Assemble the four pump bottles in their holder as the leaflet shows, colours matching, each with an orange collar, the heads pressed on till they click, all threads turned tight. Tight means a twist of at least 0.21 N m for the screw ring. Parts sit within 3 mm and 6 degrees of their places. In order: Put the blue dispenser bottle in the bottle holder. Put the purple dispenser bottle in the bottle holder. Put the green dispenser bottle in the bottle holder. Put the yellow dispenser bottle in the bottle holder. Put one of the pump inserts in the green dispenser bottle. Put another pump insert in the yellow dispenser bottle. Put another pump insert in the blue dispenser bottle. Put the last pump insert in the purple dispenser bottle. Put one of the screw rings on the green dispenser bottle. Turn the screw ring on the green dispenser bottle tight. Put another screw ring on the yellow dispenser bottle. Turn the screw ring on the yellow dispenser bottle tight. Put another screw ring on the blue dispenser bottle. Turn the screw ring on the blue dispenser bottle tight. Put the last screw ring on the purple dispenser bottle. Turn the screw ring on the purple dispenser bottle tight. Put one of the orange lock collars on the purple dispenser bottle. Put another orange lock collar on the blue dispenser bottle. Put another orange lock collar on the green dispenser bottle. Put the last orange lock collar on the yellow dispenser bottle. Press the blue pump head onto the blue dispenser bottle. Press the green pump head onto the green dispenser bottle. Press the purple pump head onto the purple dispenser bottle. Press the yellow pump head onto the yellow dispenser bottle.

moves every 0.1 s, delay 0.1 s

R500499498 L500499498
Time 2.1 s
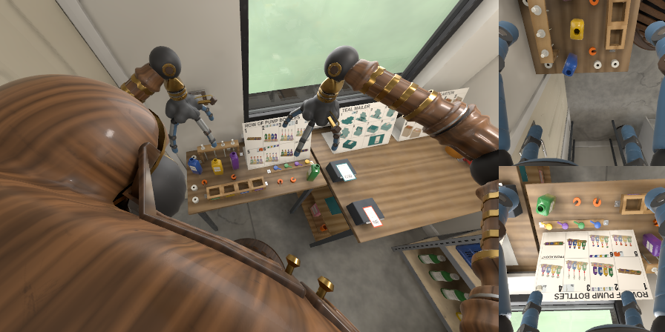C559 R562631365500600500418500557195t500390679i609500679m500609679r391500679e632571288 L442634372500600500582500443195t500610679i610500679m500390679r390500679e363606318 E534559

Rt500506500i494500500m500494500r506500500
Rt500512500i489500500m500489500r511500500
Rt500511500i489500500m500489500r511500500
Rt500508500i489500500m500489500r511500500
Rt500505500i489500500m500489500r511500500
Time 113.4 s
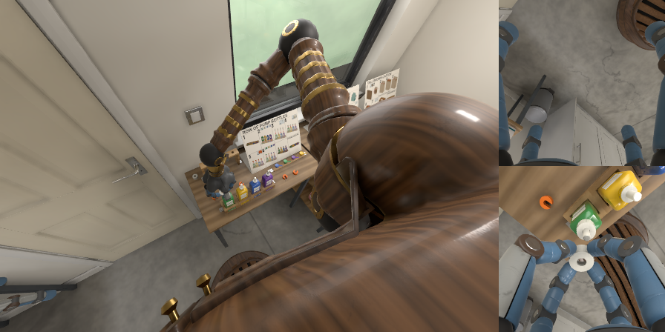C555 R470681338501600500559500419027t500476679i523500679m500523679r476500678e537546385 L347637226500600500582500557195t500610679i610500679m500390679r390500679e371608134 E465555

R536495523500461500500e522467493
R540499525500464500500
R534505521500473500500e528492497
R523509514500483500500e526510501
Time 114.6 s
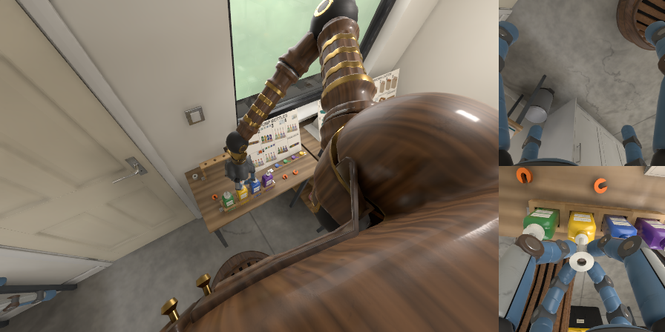C555 R491682351501600500599499485027t500476679i523500679m500523679r476500678e556536382 L347637226500600500582500557195t500610679i610500679m500390679r390500679e371608134 E465555

R501502500500482501500e510515501
R501503499500482500500e505509502
R501504499500482500500
R500506499500484501500
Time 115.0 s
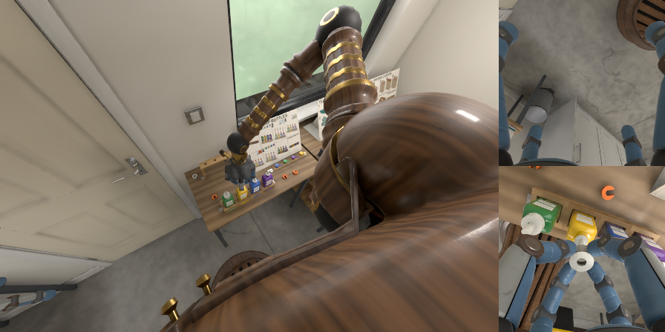C555 R491683351500600500600500508027t500476679i523500679m500523679r476500678e560541383 L347636226500600500582500557195t500610679i610500679m500390679r390500679e370608133 E465555

R501509499500487501500i488499494m501487494
R501513500500493500500
R501516500
R502517500
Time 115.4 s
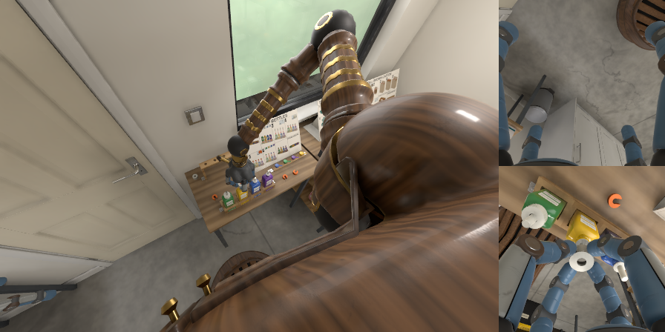C555 R491687351500600500595500530027t500476679i523500679m500523679r476500678e557544384 L347637226500600500582500557195t500610679i610500679m500390679r390500679e370608134 E465555

R502516499
R501514499
R501511499
R502506500
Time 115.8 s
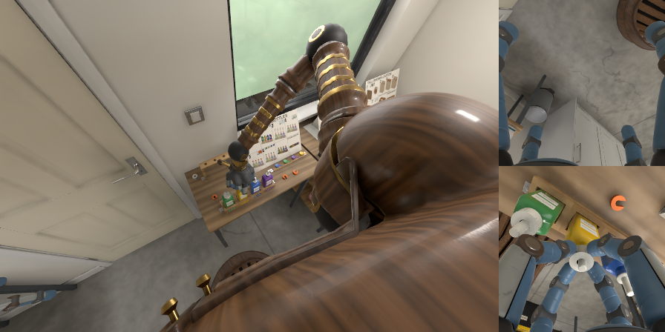C555 R490695351500600499595500530027t500476679i523500678m500523679r476500678e556551385 L347637226500600500582500557195t500610679i610500679m500390679r390500679e370608133 E465555

hold
hold
R501501499501523501500
R501501500501545501500
